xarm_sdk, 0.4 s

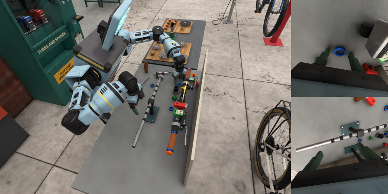R 429 -292 261, 14 18 -97, -1 98 18, 110. L 595 203 17, 13 -23 -96, 87 50 0, 59. Base. Camera 696 -886 987, -25 65 -72, 95 30 -6
right.set_servo_cartesian([429.1, -292.4, 261.4, 169.4, 8.1, 179.3])
right.set_gripper_position(850)
left.set_servo_cartesian([595.1, 202.9, 16.5, -179.8, 15.2, 120.1])
left.set_gripper_position(457)
base.move(0.0, 0.0, 0.0)

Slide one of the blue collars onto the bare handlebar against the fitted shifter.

right.set_servo_cartesian([429.0, -292.1, 261.2, 169.4, 8.1, 179.3])
left.set_servo_cartesian([595.1, 202.9, 16.6, -179.8, 15.2, 120.1])
left.set_gripper_position(3)
base.move(0.1, 0.0, 0.0)
